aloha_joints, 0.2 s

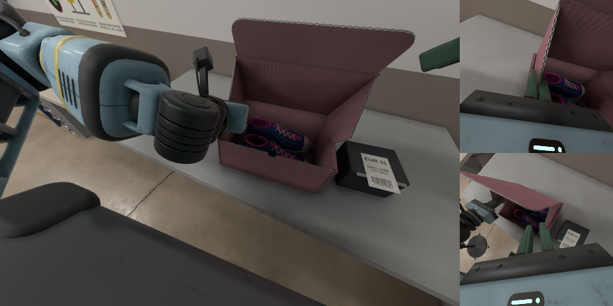R joints 141 46 -61 117 -82 87 37, 462 -128 324, 50 43 -75, 65 -76 0, 14. L joints 141 38 -100 138 -143 94 104, 517 131 166, 90 2 -43, 3 -100 1, 2. Torso joints 329. Base. Camera 210 26 384, 59 22 -77, 34 -94 0
[2.452, 0.657, -1.754, 2.417, -2.490, 1.644, 1.819, 0.02, 2.463, 0.802, -1.062, 2.049, -1.428, 1.522, 0.650, 0.13, 0.329, 0.000, 0.000, 0.000]

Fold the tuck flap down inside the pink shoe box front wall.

[2.453, 0.653, -1.756, 2.414, -2.489, 1.648, 1.819, 0.00, 2.473, 0.694, -1.036, 1.883, -1.369, 1.527, 0.467, 0.13, 0.329, 0.000, 0.000, 0.000]
